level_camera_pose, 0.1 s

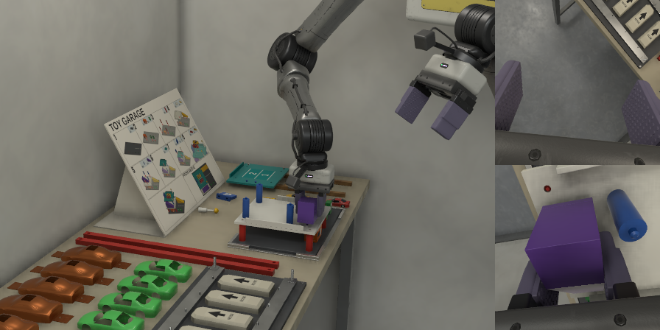R 156 631 1607, 0 100 1, -95 0 31, 37. L 292 304 1170, -53 82 -21, -36 0 93, 94. Base. Camera 724, 1 31 95, 100 -2 0
R539658652500600501405500531037 L573576542447582479464500593094 B500500500

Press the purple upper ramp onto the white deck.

R539659652500600501405500531027
